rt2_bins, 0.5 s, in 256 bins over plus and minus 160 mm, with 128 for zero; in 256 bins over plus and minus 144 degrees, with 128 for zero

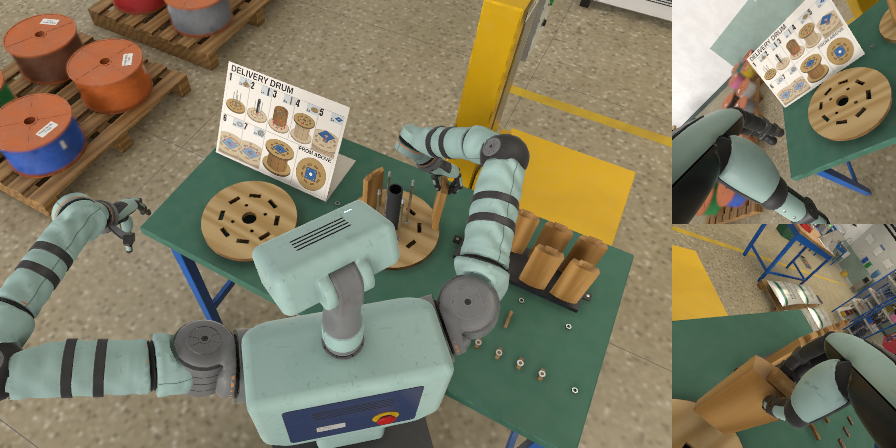R 496 -367 190, -1 0 -100, -30 -95 1, 14, tips 13 27 103, 18 54 105, 3 54 104. L 398 380 346, 0 0 -100, -94 34 0, 81, tips 13 10 103, 18 -89 104, 3 -90 105. Base. Camera -323 62 1289, 57 -9 -82, -18 -98 -1

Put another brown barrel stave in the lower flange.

0 176 154 128 128 128 162 254 127 128 129 128 128 128 128 128 128 128 128 128 128 128 128 0 128 128 128 128 128 128 128 128 128 128 128 128
